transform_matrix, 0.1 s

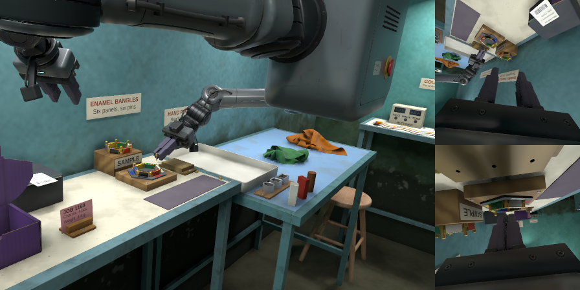R 504 -55 71, 2 87 -50, -100 -2 -6, 7. L 449 304 290, 37 -63 -68, 86 50 0, 34. Base. Camera -237 770 436, 52 -81 -28, -82 -56 9
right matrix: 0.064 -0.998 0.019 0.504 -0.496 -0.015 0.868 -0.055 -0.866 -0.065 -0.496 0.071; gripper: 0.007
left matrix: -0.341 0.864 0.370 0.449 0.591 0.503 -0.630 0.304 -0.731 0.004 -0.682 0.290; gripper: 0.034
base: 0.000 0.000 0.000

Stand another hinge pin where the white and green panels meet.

right matrix: 0.008 -1.000 0.008 0.504 -0.477 0.003 0.879 -0.054 -0.879 -0.011 -0.477 0.068; gripper: 0.000
left matrix: -0.341 0.864 0.370 0.449 0.591 0.503 -0.631 0.304 -0.731 0.003 -0.682 0.290
